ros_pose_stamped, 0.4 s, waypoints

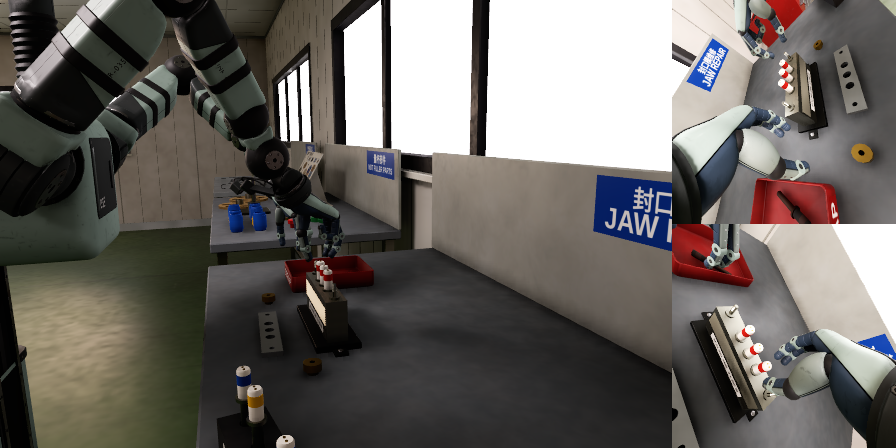R 480 -38 1018, 2 0 -100, 92 38 1, 29, tips 13 19 105, 20 59 106, 6 61 105, -8 35 51. L 460 176 992, 0 1 -100, -55 84 1, 49, tips 13 -9 105, 20 -70 106, 5 -70 105, -8 -34 55. Base. Camera 320 -897 1231, 21 96 -18, 97 -22 -3
right_pose: {position: {x: 0.4798, y: -0.0376, z: 1.0183}, orientation: {x: 0.555, y: 0.831, z: 0.003, w: 0.007}}
right_gripper: {position: 0.0289}
right_thumb: {thumb_x: 0.0130, thumb_y: 0.0188, thumb_z: 0.1048}
right_index: {index_x: 0.0203, index_y: 0.0592, index_z: 0.1059}
right_middle: {middle_x: 0.0056, middle_y: 0.0614, middle_z: 0.1054}
right_ring: {ring_x: -0.0082, ring_y: 0.0346, ring_z: 0.0508}
left_pose: {position: {x: 0.4596, y: 0.1758, z: 0.9924}, orientation: {x: 0.287, y: -0.958, z: -0.004, w: 0.001}}
left_gripper: {position: 0.0488}
left_thumb: {thumb_x: 0.0126, thumb_y: -0.0086, thumb_z: 0.1048}
left_index: {index_x: 0.0196, index_y: -0.0697, index_z: 0.1057}
left_middle: {middle_x: 0.0048, middle_y: -0.0703, middle_z: 0.1053}
left_ring: {ring_x: -0.0081, ring_y: -0.0337, ring_z: 0.0552}
base: {forward: 0.0000, left: 0.0000, turn_left: 0.000}

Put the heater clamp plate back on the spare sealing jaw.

right_pose: {position: {x: 0.4602, y: -0.1013, z: 1.0180}, orientation: {x: 0.271, y: 0.963, z: 0.004, w: 0.004}}
right_gripper: {position: 0.0344}
right_thumb: {thumb_x: 0.0130, thumb_y: 0.0155, thumb_z: 0.1047}
right_index: {index_x: 0.0199, index_y: 0.0631, index_z: 0.1058}
right_middle: {middle_x: 0.0056, middle_y: 0.0624, middle_z: 0.1054}
right_ring: {ring_x: -0.0082, ring_y: 0.0336, ring_z: 0.0548}
left_pose: {position: {x: 0.4354, y: 0.1157, z: 0.9739}, orientation: {x: 0.443, y: -0.896, z: -0.010, w: 0.000}}
left_gripper: {position: 0.0493}
left_thumb: {thumb_x: 0.0124, thumb_y: -0.0077, thumb_z: 0.1048}
left_index: {index_x: 0.0195, index_y: -0.0699, index_z: 0.1057}
left_middle: {middle_x: 0.0048, middle_y: -0.0705, middle_z: 0.1053}
left_ring: {ring_x: -0.0081, ring_y: -0.0337, ring_z: 0.0553}
base: {forward: 0.0000, left: -0.0001, turn_left: 0.000}
